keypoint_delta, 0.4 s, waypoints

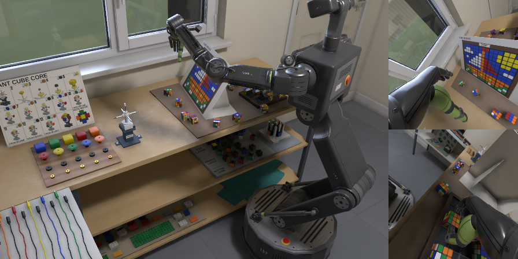R 461 1045 1815, 0 100 -2, -86 -1 -51, 18, tips 17 24 107, 18 70 108, 6 45 62, -10 43 56, -22 42 51. L -50 747 1685, 0 100 1, -1 1 -100, 96, tips 15 12 123, 21 -106 124, 4 -106 125, -13 -107 122, -28 -104 102. Base. Camera 1086, 2 58 82, 100 -3 0

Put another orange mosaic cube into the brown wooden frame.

R500501500487500492514501508t502510496i500490496m500499501r500500500l501500500 L499500499 B500500500
